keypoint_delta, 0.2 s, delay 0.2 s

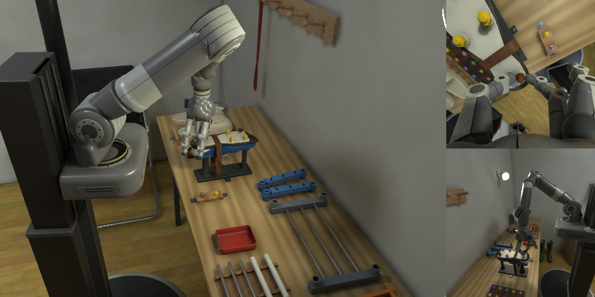R -65 744 1225, 0 100 0, -32 0 -95, 18, tips 0 -22 175, 30 99 175, 0 19 178, -30 96 176. Base. Camera 937, 1 54 84, 100 -2 0

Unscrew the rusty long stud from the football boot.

R500500501527499484473499514t500498500i500511494m500504500r500511494 B500500500
